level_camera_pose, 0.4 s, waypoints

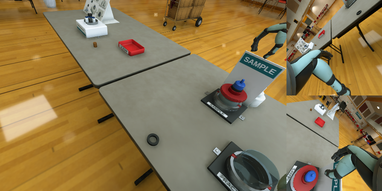R 434 189 443, -1 100 -1, -26 0 97, 36, tips 13 15 104, 18 63 105, 4 64 105. L -419 318 110, -4 100 0, -47 -2 -88, 81, tips 13 17 100, 18 -96 100, 4 -96 102. Base. Head -24 32. Camera 1260, 7 71 70, 99 -10 0
R609547361499600499474500597036t500500500i500500500m500500500 L395579277496600500453498412081t500500500i500500500m500500500 B500500500 E500500

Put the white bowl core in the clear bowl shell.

R631546364500600500474500597033t500501501i500499500m500498500 L395579277496600500453499411081m499500500 B500500501 E504499
